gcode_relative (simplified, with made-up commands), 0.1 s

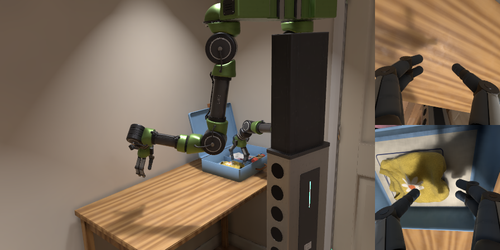R 484 -216 88, 9 2 -100, -97 -22 -9, 65, tips 0 -42 146, 12 41 147, -12 41 147. L 435 426 200, 19 -3 -98, 50 -86 12, 52, tips 0 35 145, 12 -34 146, -12 -34 146. Base. Camera -940 1065 782, 81 -53 -24, -56 -83 -5

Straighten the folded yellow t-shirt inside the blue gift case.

T1 G91 G1 X-0.2 Y-0.1 Z-3.8 A0.0 B0.0 C0.0 S64.9
T1 M100 (index) 0.0 -1.4 0.0
T1 M100 (middle) 0.0 -1.0 0.0
T2 G91 G1 X0.0 Y0.0 Z0.0 A0.0 B0.0 C0.0 S52.8
